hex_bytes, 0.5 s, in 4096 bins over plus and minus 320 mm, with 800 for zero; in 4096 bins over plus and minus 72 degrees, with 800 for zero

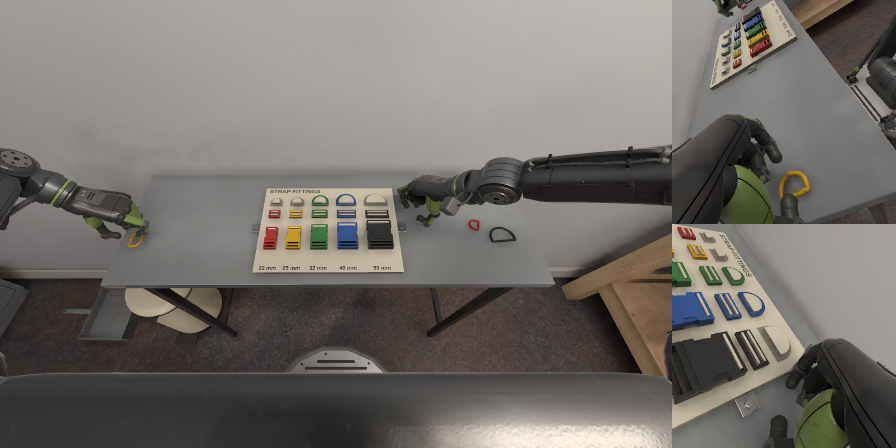R 184 536 369, -14 99 -7, -59 -2 81, 17, tips 17 24 106, 17 69 107, 6 44 74, -10 40 66, -21 39 60. L -479 550 314, 4 99 -13, -99 2 -12, 20, tips 17 -22 106, 17 -72 108, 6 -43 74, -10 -40 66, -22 -39 60. Base. Head 0 57. Camera 569, 0 84 54, 100 0 0

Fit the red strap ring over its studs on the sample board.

72974E7DE8258026F7D28800800800800800800800800800800800800800800800800800800800800800CA6800800800800800800800800800800800800800800800800800800800800
